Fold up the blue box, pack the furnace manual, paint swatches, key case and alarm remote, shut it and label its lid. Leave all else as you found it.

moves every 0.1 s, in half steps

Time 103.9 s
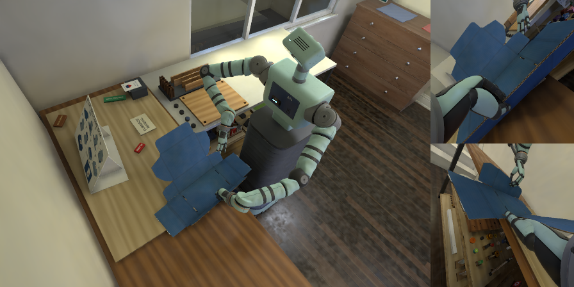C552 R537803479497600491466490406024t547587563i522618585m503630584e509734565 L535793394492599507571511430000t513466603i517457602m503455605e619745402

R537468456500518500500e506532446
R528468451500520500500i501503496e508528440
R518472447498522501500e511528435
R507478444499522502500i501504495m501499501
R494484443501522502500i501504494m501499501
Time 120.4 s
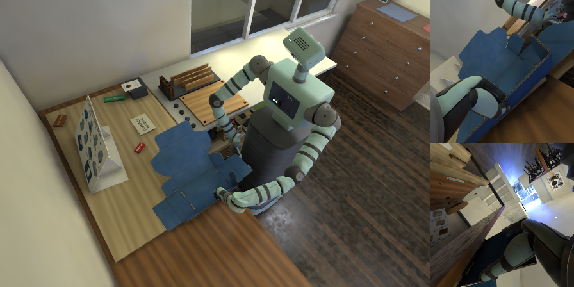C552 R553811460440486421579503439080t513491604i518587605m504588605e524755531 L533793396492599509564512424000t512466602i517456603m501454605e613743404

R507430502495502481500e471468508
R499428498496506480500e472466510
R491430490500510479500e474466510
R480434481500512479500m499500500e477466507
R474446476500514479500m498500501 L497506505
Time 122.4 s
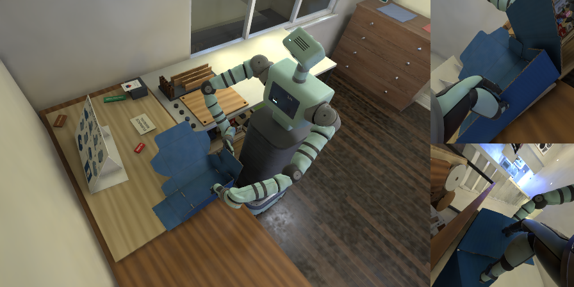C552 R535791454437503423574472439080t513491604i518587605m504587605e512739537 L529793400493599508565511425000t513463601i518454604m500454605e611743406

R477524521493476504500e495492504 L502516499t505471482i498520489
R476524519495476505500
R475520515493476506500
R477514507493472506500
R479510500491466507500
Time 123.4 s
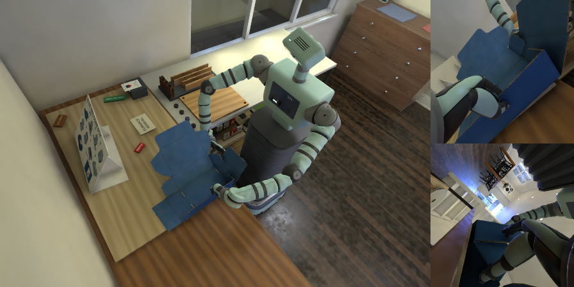C552 R528794455481491402596479484080t513491604i518587605m504587605e511736534 L529793400493599508565511425000t512463601i517454603m501454605e611743406

R509468474492500486500m499500500
R509472474488506480500
R509476473488514480500
R508480471492520479500
R508484471496524478500
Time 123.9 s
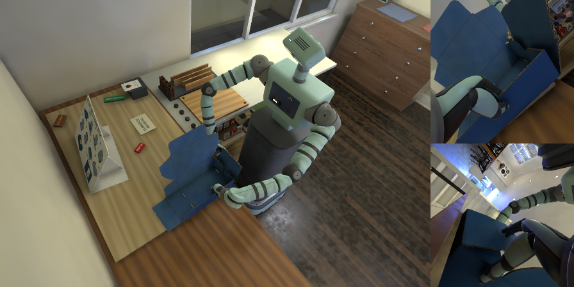C552 R531788448468488406588460475080t513490603i518587605m503587605e512739534 L529793400493599508565511425000t512463601i517455603m501454605e611743406

R507488473501526483500t499502501
R503490474504526486500m499500501
R498494480506526484500t500504501
R494496485508526483500
R494496485511524487500i500499500m501500500
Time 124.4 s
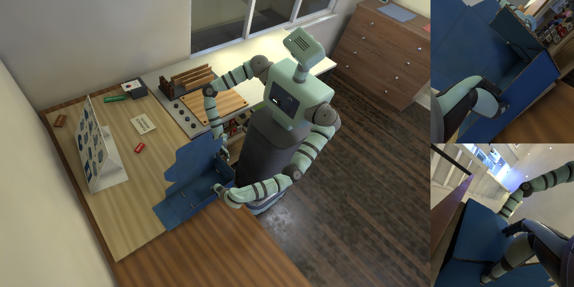C552 R530786443444499417572450452080t512490603i518587605m503588606e514743535 L529793400493599508565511425000t512463601i517455603m501454605e610743406

R496498485514520490500t501506502i500496501m501498500
R494500485519518495500t501507502e495488491
R493502483522516498500t501506502e494480485
R493504483523514502500t501504501i501496501
R496506485526512505500t501503501i502497501m500501500
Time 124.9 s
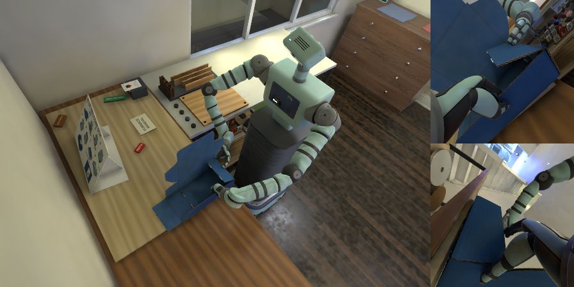C552 R529787441433515427563459434080t512491603i514586605m503586606e513740534 L529792400493599508565511425000t512463602i517455603m501454605e610743406

R497508488524508506500t501503501i502498501
R498508492521506507500t500502501i502500501
R499506498514512504500i503501500
R502504499508520500500
R504504499508524500500i505501500
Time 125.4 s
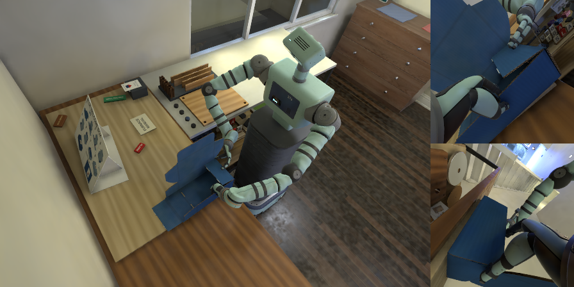C552 R530788442425521438555468423080t512491604i512587604m503587606e513739533 L529792400493599508565511425000t512463601i517455603m501454605e610743406

R504504501508526500500t501500500i507499501m501499500e516526491
R506504498507526496500t500508502i506495502m501497500
R505504496506526492500t500514503i505491503m501495500
R507506494506526492500t500512502
R505506495506526492500t500505501i504495502m500499500
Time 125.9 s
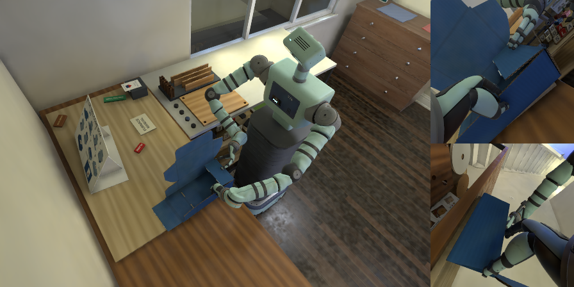C552 R532788442414529457534468412070t512501606i513584605m503583606e518747532 L529792400493599508565511425000t512463601i517455603m501454605e610743406

R505504488502526485500i505495502m500499500
R504504484498526478500t500501500i505494501
R503504482497526476500t500503500m501499500e532532482
R505504480497524476500t500504501i504495501m501498500
R503502482495520474500t500505500i503495501m500497500
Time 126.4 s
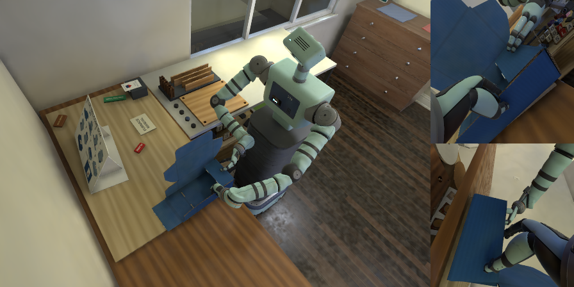C552 R535788440414544473508460409064t512504606i514579606m503582606e526757529 L529792400493599508565511425000t512463601i517455603m501454605e610743406

R501502487493516475500t500506500i503495501m500497500
R499502490493514475500t500506500i503496500
R497502488491514476500t500506500i503495500m500497500
R497502488491514476500t501506499i503495500m500497500
R497504490493514475500t501506499i503495500m500496500
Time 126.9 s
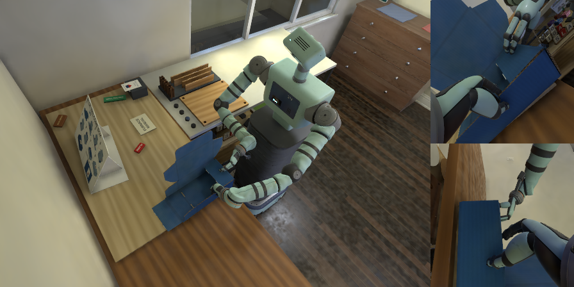C552 R536788437425563480483453414048t513514606i515572606m503577606e532762529 L529792400493599508565511425000t512463601i517455603m501454605e610743406

R497504490491514476500t500498499i503500500m500499500e517512493
R497504488491514476500t500491500i503504500m500502500e514510492
R497504490488514474500e516512498
R498502494485512475500t500494500
R498502494483512476500
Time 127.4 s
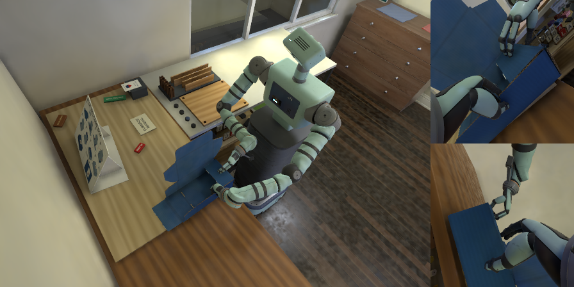C552 R536788435440577479461449423058t513506606i517576606m503578606e536766528 L529792400493599508565511425000t512463601i517455603m501454605e610743406

R498502494484512473500t500500499i501499500m500499500
R496502495484512473500
R496502495482512474500
R496502495483512476500t500501500i501498500m500499500e511508503
R496504495483512478500t500503500i501496500m500497500
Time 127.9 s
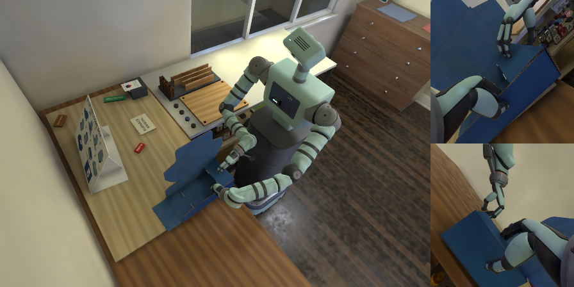C552 R537788434456585472443449436056t513507605i517575606m503577606e540769530 L529792400493599508565511425000t512463601i517455603m501454605e610743406

R497504497490508486500
hold
Ri500498500
hold
hold
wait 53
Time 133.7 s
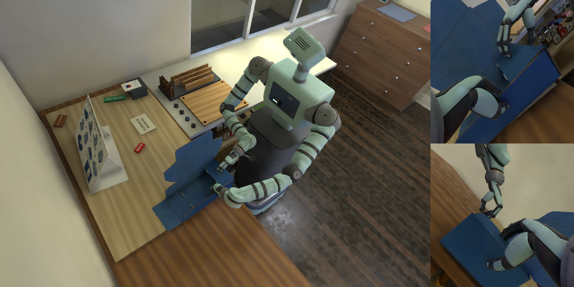C552 R537789433460586469438450440052t513509605i517573606m503575606e541770530 L529792400493599508565511425000t512463601i517455603m501454605e610743406

R495506495507502488500
R493508491512504478500
R493510490514506475500
R493510490514504477500
R494512493515502479500e501492481
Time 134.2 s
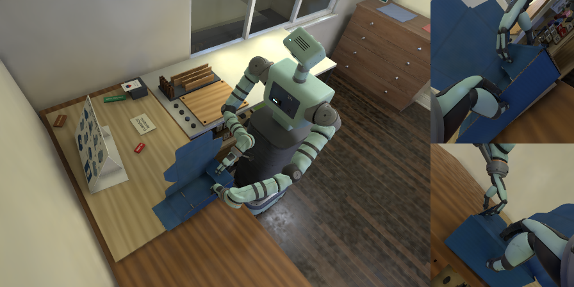C552 R536790432473593477429464439051t513509605i517572605m503575606e544770526 L529792400493599508565511425000t512463601i517455603m501454605e610743406

R495514495515502481500
R495512497516502483500t500504500i500495500m500496500
R495512497514500484500
R496512499514500484500t500504499m500496499
R498512501514500484500t500505499i500495500m500495499
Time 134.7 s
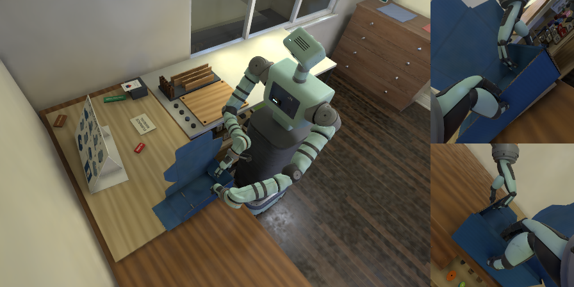C552 R536793431489599491425485436045t513512605i517569605m503571606e545768522 L529792400493599508565511425000t512463601i517455603m501454605e610743406

R498510501515500485500t500505499i500494499m500495499
R498510499514500484500m500496500
R498508501517500481500t500504500i500495500m500496500e490482480
R500506500521500478500t500505499i500496500m500497500e480472474
R498504501520502476500i500496500m500497500e480468472
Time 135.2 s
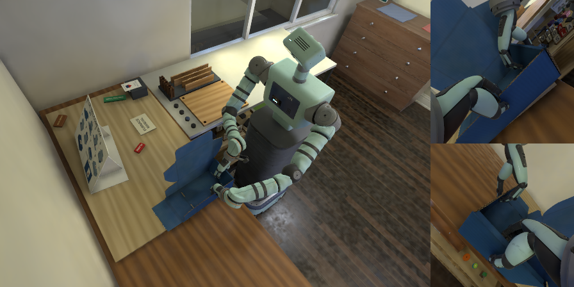C552 R536796432508599508424511435033t513518604i517563605m504564605e543764516 L529792400493599508565511425000t512463601i517455603m501454605e610743406

R500502500518500476500t500504500i500496500m500497500e481470476
R503500503507500490500t500505500i500496500m500497500
R504498505495500505500t500506500i500495500m500497500
R506496507491500511500t500507499i500494499m500496500
R506496507491500511500t500507499i500493499m500496500
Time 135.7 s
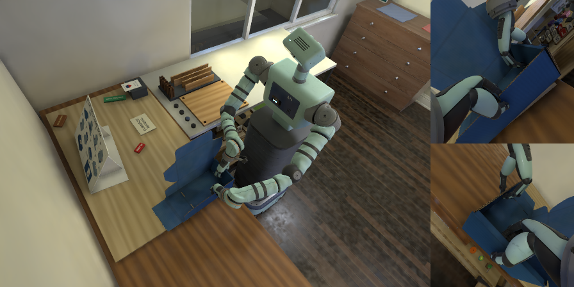C552 R538796433513598511425517436023t513524604i517560605m504560605e541762516 L529792400493599508565511425000t512463601i517455603m501454605e610743406

R506498507491500511500t500507498i500491498m500495499
R505496505491500511500t500507498i500491498m500495499
R505498503494500508500t500507498i500491498m500495499
Rt500507498i500491498m500496499
Rt501507498i500491498m500496499
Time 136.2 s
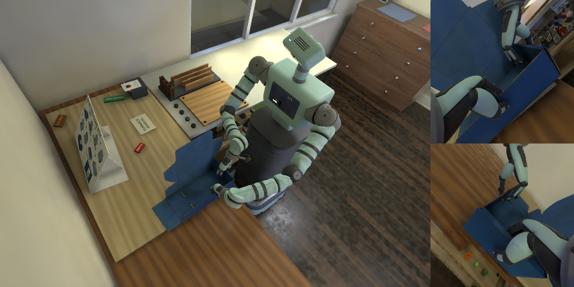C552 R539796433505600505424507435010t513530602i518553604m504554604e541765519 L529792400493599508565511425000t512463601i517455603m501454605e611743406

Rt501508498i500492498
Rt501510497i499491497m500496499
Rt501511496i499490497m500496499
Rt501512495i499489496m500495499
R498496501t502513495i500489496
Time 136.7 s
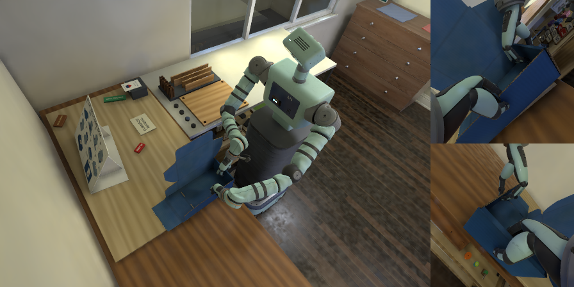C552 R539796433505600505424507435007t513532602i517551604m503552604e541765519 L529793400493599508565511425000t512463601i517455603m501454605e610743406

Rt502514495i500489496m500496499
Rt502515494i500489496m500496499
R498498501
Rt501513496i500490497
R498502501503500495500t501511496i500491497
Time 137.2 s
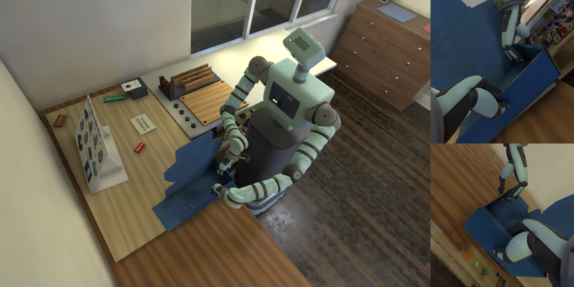C552 R539796434505600505424507435005t513532603i518549604m503550604e541765519 L529792400493599508565511425000t512463601i517455603m501454605e610743406

R498504499508500491500t501510497i499492497m500497499
R498506499507500490500t501509497i499493497
R499508498507500490500t501510496i499492497
R500512500510500491500t501512495
R498514501510500491500t502514495i500491497
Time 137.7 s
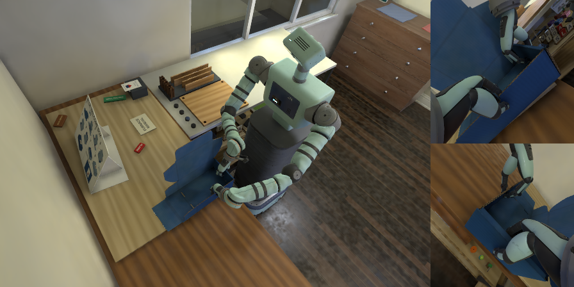C552 R539797433514598513425519437005t513532603i517549604m503549604e542763516 L529792400493599508565511425000t512463601i517455603m501454605e610743406

R498516501507500490500t502513495
R500516500507500490500i500492497
R501516502
Ri499494498
hold
hold
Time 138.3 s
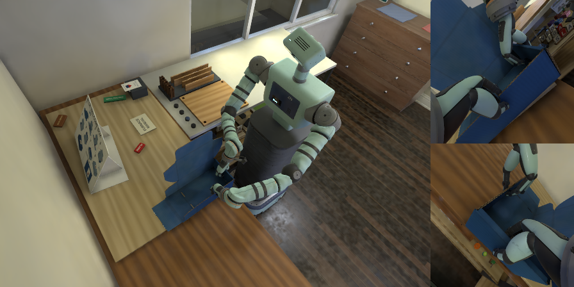C552 R538797433519597516426525437005t513530603i517547603m503548603e542762514 L529792400492599508565511425000t512463601i517455603m501454605e610743406

R503516503
R501518502
R501520502e497500503
R501518504e495500504
R501516504
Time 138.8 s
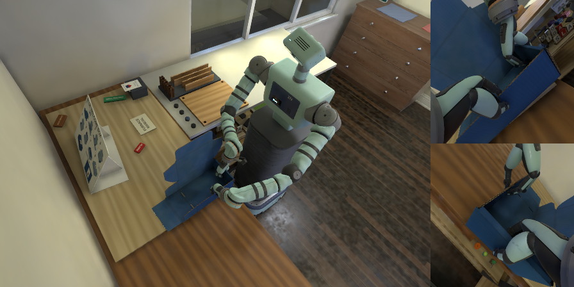C552 R538799433519597516426525437005t513530603i517547603m503548603e541761514 L529792400492599508565511425000t512463601i517455603m501454605e610743406

hold
hold
R501508504 L502508499t504477487i499515492m503511494
R501504504 L502496499t501492497i500505498m501504499
R501500502 L502472499t500501500i499500500m500499500
R501494504501500502500 L503448503501500502500t501502502i499496502m502501500
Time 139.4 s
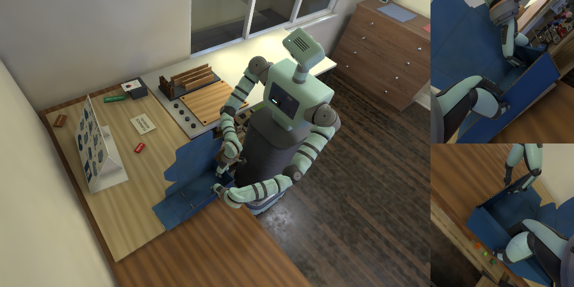C552 R538799433520597517426526437005t513530603i517547603m503548603e541762514 L529792400493599508565510425000t512465602i519454604m500454605e611743405

R504490505499500502500 L510438514506500507500t502494499i499501500m503504498
R503490503e489490499 L519446524511500509500t502486496i500506498m503506498
R495492497t500508498i501496499m500499500e481480493 L525464530514500513500t502485494i499508496m502506497
R488494493e483478490 L528480534516500514500i500507497e541520490
R488496493t500508497e489484491 L522490527515502510500t500504502i500500501m500501501e532518495
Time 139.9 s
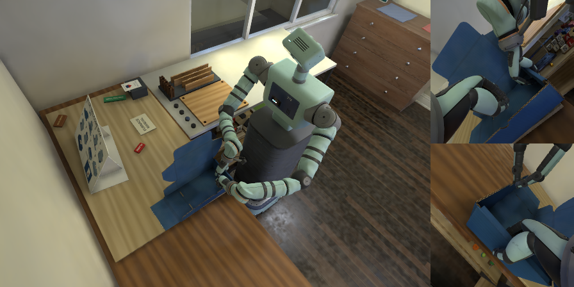C552 R537797432518597516426524437006t513530604i517548604m503549604e539759514 L533779405485598516564522426000t513460602i517454604m504457604e623746400

R493498498t500510497i500493498m501497499 L510496514t500503503
L502500506502500501500i500502501
Li500504500
Li500505500
L501496504t500497499i500502499m500501500
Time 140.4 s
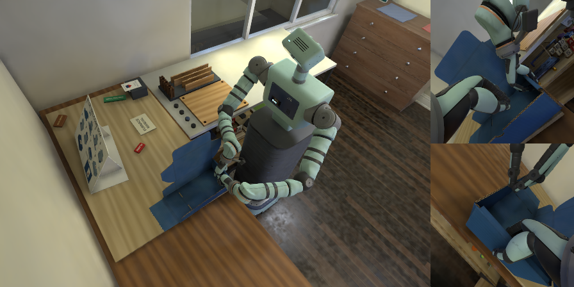C552 R536797431518597516426524437006t513530604i518548604m504549604e538758513 L534779407482596521563528427000t513464605i518455606m503458605e625747400

R498496501 L508496512503500503500t500496499i500502499m500502500
R494496500 L513496523509502508500
R491496496498500501500 L519496530513502511500t500496499
R485496492t501511496i499494498 L524496533516500512500t500497499m500501499
R488496495 L525506530516500512500
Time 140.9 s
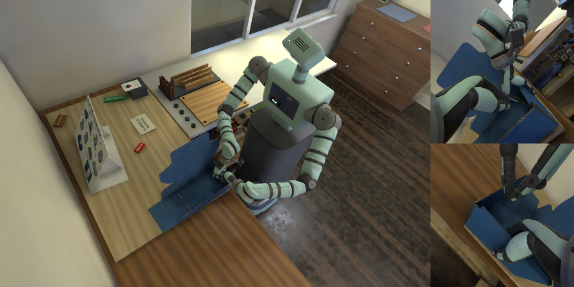C552 R534797430518597516426524437006t513530604i518548604m504549604e537757512 L538778413475592529560539430000t513463605i518454606m503458606e631752401

L520518528513500511500
R501498502 L512518520509500508500i499503499
Lt500497499
L501500504
Li500503499
hold
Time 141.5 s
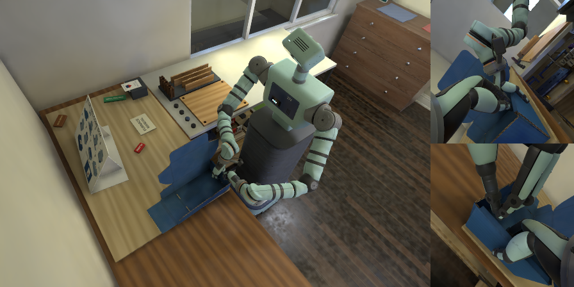C552 R533797429518597515426524437005t514530604i517548604m504549604e537757512 L540781417469588535557547433000t513463605i517454606m503458605e635758404

hold
hold
R501496504 L502496506
hold
hold
hold
R501496504
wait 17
L503504503500504500500
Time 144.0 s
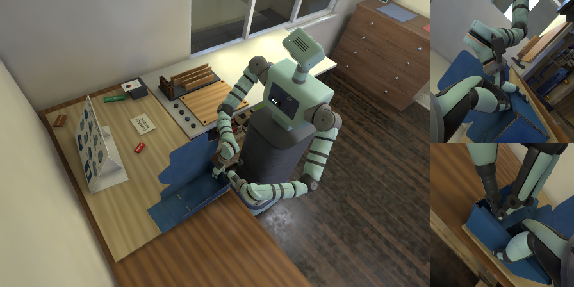C552 R533797430518597515426524437005t514530604i517548604m504549604e537757512 L541781417469588535557547433000t513463605i518454606m503458605e635758404

L505510503500506500500
L505510503
L503510503
L501510504
L501510504t501492497i499506498m501503499
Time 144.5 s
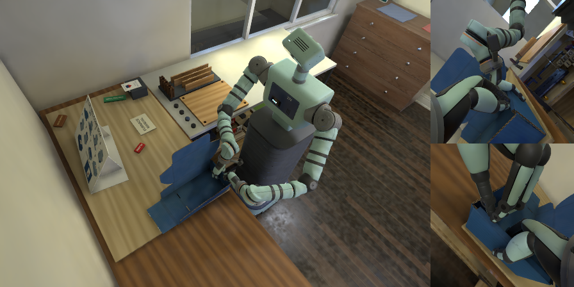C552 R533797430518597515426524437006t513530604i517548605m504549604e537757513 L541784418470588536555547431000t512462604i518454606m503458605e635758405

L501514502t502486494i499510496m501505497
R502494501t502511496i500492497 L501518502t502486494i499512495
Rt502512496i500490496m500496498
Rt502513495i499489495m500495497 Lt501487494i499514494m500505497
Rt502514494i499488495m500494497
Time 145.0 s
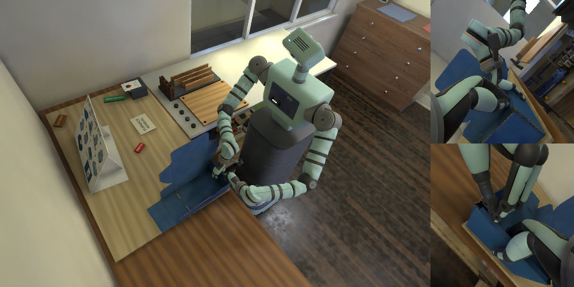C552 R533798430518597516426524437006t514531604i518549605m504550605e537757513 L541784418470588537555548432000t513458603i518452606m504459605e634759405

Li498515494
Rt502515494m500495498 L503514503
L503518503
L503522503
hold
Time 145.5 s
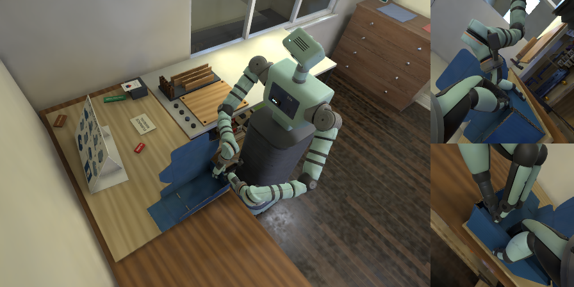C552 R533798430518597516426524437005t513531604i517549605m504549604e537757513 L541785418469587537555548432000t513456602i518451606m504460604e634759405

hold
L501496504t500496498i499511496m500501500
L501472504t500503501i499507498m500499501
L501448504i499505499
Rt502510497i500492497m500497499 L503442503t500496498i499508497m500501500
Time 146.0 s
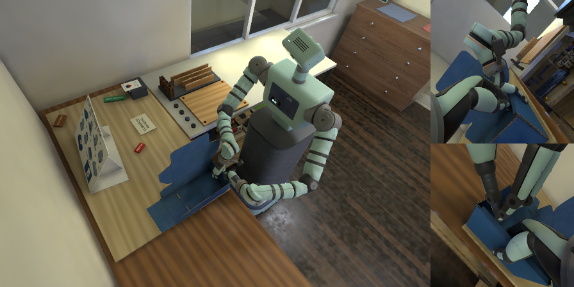C552 R533797429518597515426524437005t514531604i517548605m504548604e537757512 L541779417470588536556547431000t513459603i518453606m503460604e635757403

L501462504t501490496i499511496m500503499
Lt501488495i499512495m500503498
hold
L501496502t501491496i499510496m501502499
hold
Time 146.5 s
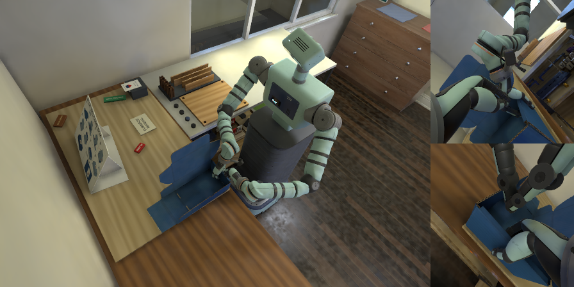C552 R533797430518597515426524437005t514530604i518548605m504548604e537757512 L541775418470588536556547431000t513458603i519454606m504461604e635755402

Lt501494497i499508496m501501499
L501498504t500501500i499503499m500499500
Lt499502500
R501496502t501516494i499488495m500496498 L496496501500496500500i499503500m499499501
R501496502500502500500t502521491i499485493m500494497 L484494494500484500500t499501499i500503499
R502496501 L476492490500476500500
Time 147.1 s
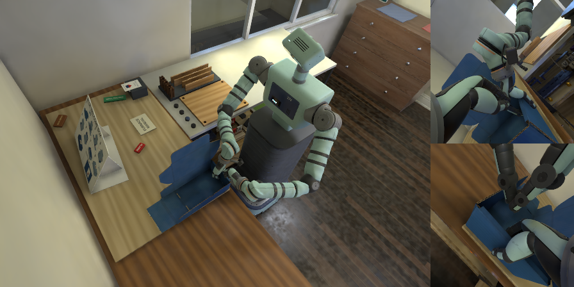C552 R533797430518597515426524438005t514530604i518548605m504548604e538757512 L540775417468588535559547434000t513460603i519453606m503461604e635755402

R502496501500504500500t502521491 L474490489500474500500
R495496518500496500500 L474490489500472500500
R480496554500480500500i497485493e463508554 L474490489501472502500
R469496580499468498500t502524489i497483492m500493497e446508582 L474492491499472502500
R464496585499464498500t503527487i498481491m500492497 L473492491498472501500
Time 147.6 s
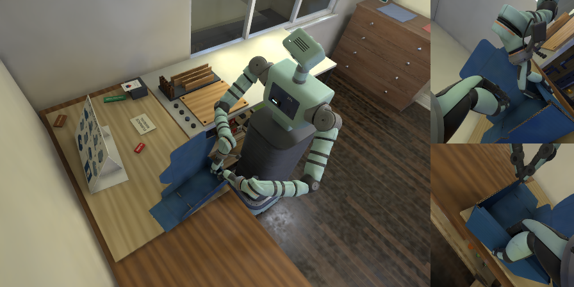C552 R530796439516597517434523429004t514531604i517547604m504548604e531759523 L532773412460588526574547452000t513460602i519454606m503461604e635756403

R462498579502462499500t504529484i500480489m500491496 L473490491500474500500
R462498571502462499500 L474492489500474500500
R462498563502464499500 L476492488498472501500
R462498557502464499500t504529485 L476492488498472501500m500499500
R460498551501464498500 L474492489500472500500
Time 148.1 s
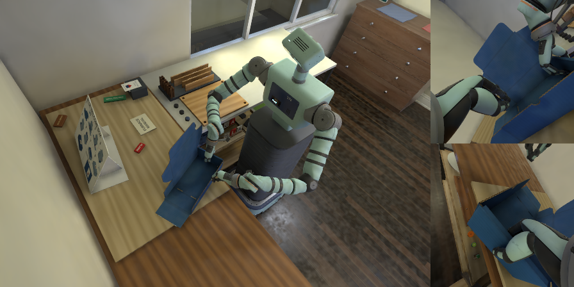C552 R518797458508597522463524410003t514531604i517547604m503547604e522758543 L524772408456588515584547473000t513460602i519454606m503461604e634756403

R460496543501464498500t503523489i500483492m500494497 L474492489500472500500
R460496534500464500500t502520492i500485494m500495498 L474490489498474501500
R460498528500464500500t501520491i500485493 L474490489498474501500
R462498521502464499500m501496498 L481494491501478502500
R465496514500464500500 L493496496501488502500
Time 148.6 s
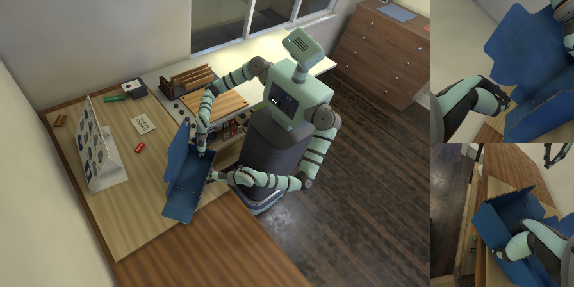C552 R508797466502597524492524403004t515531604i517548605m503546604e518754550 L517770405453588505588547492000t513460602i519454606m503461604e629758406

R465496508500464500500 L500496500498496501500
R466496499500464500500
R467496495501462502500t498520491i499483492
R466496491501462502500
R466496491500464500500t497520491m500499499
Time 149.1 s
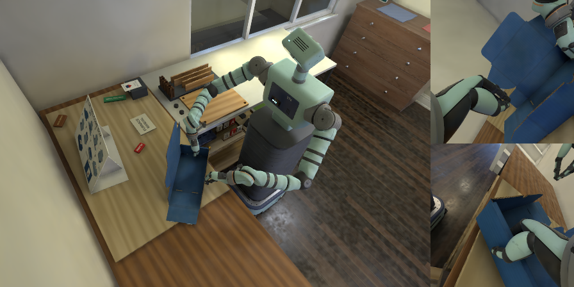C552 R496797466493597523530524408003t516531604i514548604m504545603e516750545 L516770404453588503588547495000t513460602i519454606m503461604e629758407

R470496488500464500500t498523490i503482492m500497499
R471496485501464502500t498526487i503480490
R472496483501464502500t498525488
R477496486501470502500t496522490i502481491m500498499
R490496493501484502500m500499500
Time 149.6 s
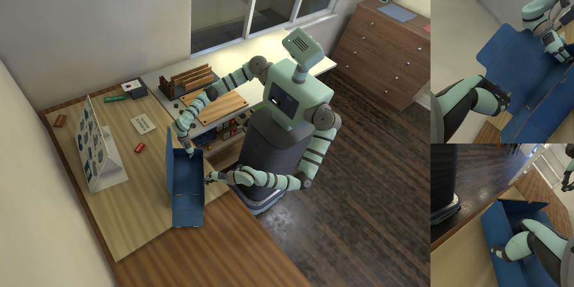C552 R488797462487597519556523421002t518531604i516549605m504544603e515744532 L516770404453588502588547495000t513460602i519454606m503461604e629758407

Rt495526487i500479489m500499499
Rt495529485i501477488m500498499
hold
Rt496517493i500486494
Rt499501499i500499499m500500501
Rt500499500i499501500m500501500 Li499503499
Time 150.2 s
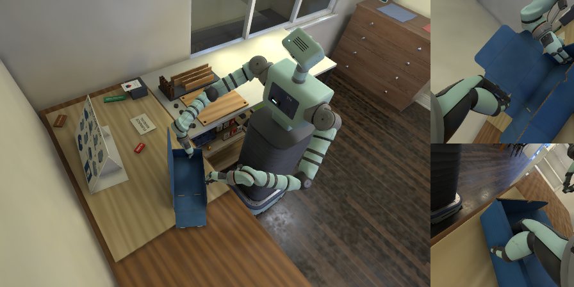C552 R487797461485597518559524423003t519531604i517549605m504544603e516744532 L516770404453588503588547495000t513460602i519454606m503461604e629758407

Rt499498500i499501500m500502500
Rt499498500i500502500m500503500
Rt499498500i500502500m500504500
Rt497494500i500507500m500509501
Rt495493500i501507500m500509502
